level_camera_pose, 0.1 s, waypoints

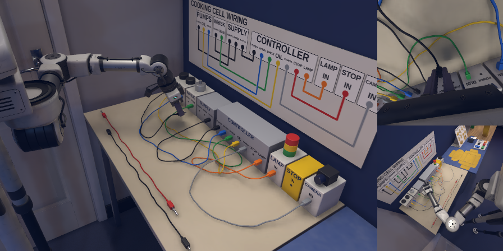R -35 639 1053, 32 94 11, -33 0 94, 13. Base. Camera 715, 0 56 83, 100 0 0
R491660513532594511467500594013 B500500500

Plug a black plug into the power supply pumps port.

R497662519530594516454500589000
